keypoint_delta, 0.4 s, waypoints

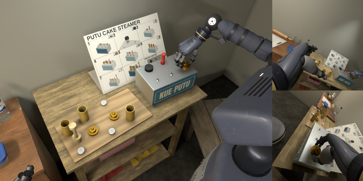R 248 701 796, -1 100 1, -91 -1 -41, 39, tips 15 19 124, 24 73 125, 7 73 125, -10 42 56, -22 42 51. L -160 459 148, 37 32 87, 89 16 -43, 96, tips 15 12 123, 21 -106 124, 4 -106 125, -13 -107 122, -28 -104 102. Camera 859, 1 75 66, 100 -2 0

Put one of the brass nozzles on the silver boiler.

R500502503490499491518500503t501518497i499491498m500492498r500500500l500500500 L500500500499501500499501499
